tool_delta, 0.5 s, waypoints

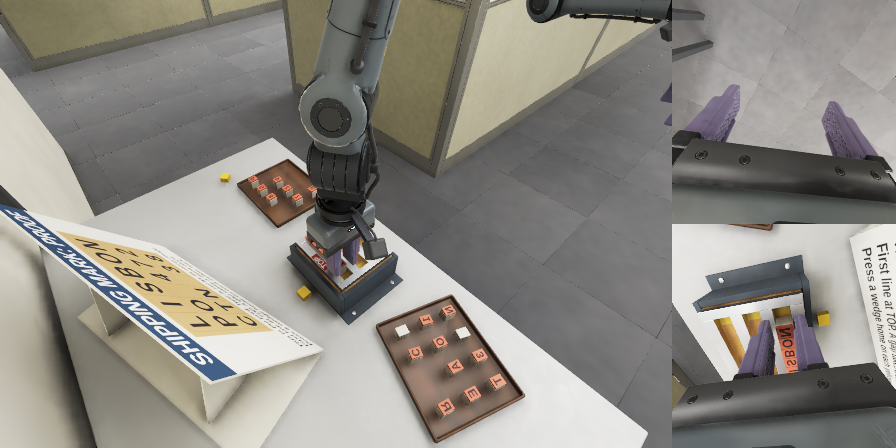R 1 460 328, 0 100 0, -77 0 -64, 26. L 665 344 608, 0 100 0, 50 0 87, 94. Camera 561, -1 74 67, 100 2 0

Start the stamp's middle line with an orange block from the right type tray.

R393493467500500500508 L500500500
